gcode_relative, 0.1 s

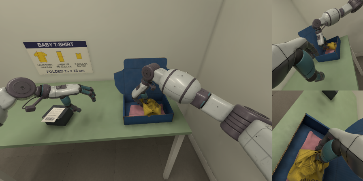R 829 -110 849, 6 -35 -94, 20 92 -33, 0, tips 19 48 154, 31 63 155, 5 65 155. L 723 216 969, 19 -37 -91, -42 80 -42, 69, tips 22 -13 153, 30 -103 154, 6 -103 154. Base. Head -5 35. Camera 232 -8 1382, 82 -7 -57, -9 -100 0

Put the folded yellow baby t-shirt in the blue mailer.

T1 G91 G1 X1.0 Y5.0 Z-5.0 A-0.1 B-0.1 C-0.2 S0.0
T2 G91 G1 X0.0 Y0.0 Z0.0 A0.0 B0.0 C0.0 S69.5
